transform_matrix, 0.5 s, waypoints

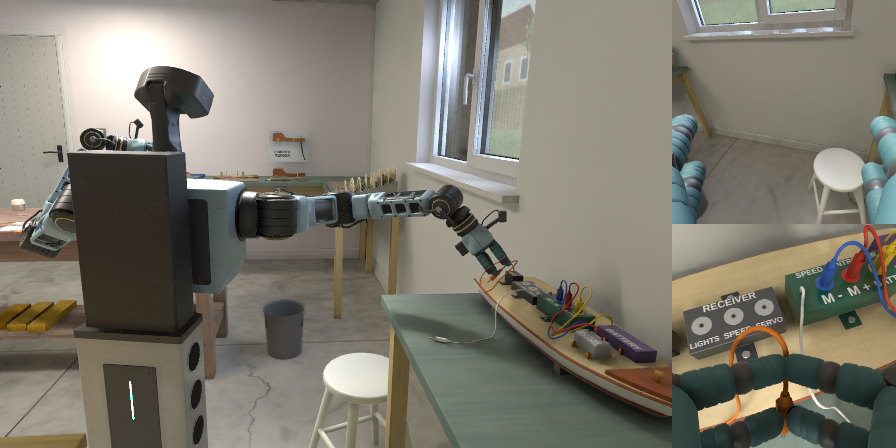R 159 -775 139, -11 -67 -73, -99 14 1, 0, tips 19 -4 109, 19 6 109, -19 9 108, -19 -8 107. L 453 176 371, 50 -83 -23, -86 -49 -10, 112, tips 19 66 131, 19 -66 131, -19 -66 131, -19 66 131. Camera -893 -456 476, 97 9 -22, 9 -100 2
right matrix: -0.096 -0.990 -0.106 0.159 -0.728 0.143 -0.671 -0.775 0.679 0.013 -0.734 0.139; gripper: 0.000; thumb: 0.019 -0.004 0.109; index: 0.019 0.006 0.109; middle: -0.019 0.009 0.108; ring: -0.019 -0.008 0.107
left matrix: 0.029 -0.864 0.502 0.453 -0.249 -0.493 -0.834 0.176 0.968 -0.100 -0.229 0.371; gripper: 0.112; thumb: 0.019 0.066 0.131; index: 0.019 -0.066 0.131; middle: -0.019 -0.066 0.131; ring: -0.019 0.066 0.131

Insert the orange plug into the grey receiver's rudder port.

right matrix: -0.035 -0.988 -0.152 0.161 -0.314 0.155 -0.937 -0.855 0.949 0.015 -0.315 0.171; thumb: 0.019 0.008 0.098; index: 0.019 -0.013 0.091; middle: -0.019 -0.006 0.094; ring: -0.019 0.006 0.094
left matrix: 0.029 -0.865 0.501 0.453 -0.249 -0.492 -0.834 0.176 0.968 -0.100 -0.229 0.371
